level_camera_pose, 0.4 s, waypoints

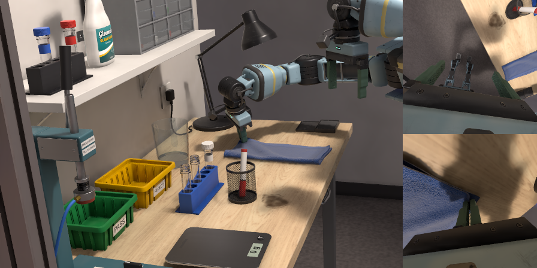R 92 673 1936, 15 94 30, -38 -23 90, 4. L 336 387 1435, 0 100 0, -40 0 92, 110. Camera 702, -3 32 95, 100 8 0
R523668734515594530462477590004 L584597609500600500460500592110

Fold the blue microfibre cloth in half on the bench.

R523668735514594530462477590006
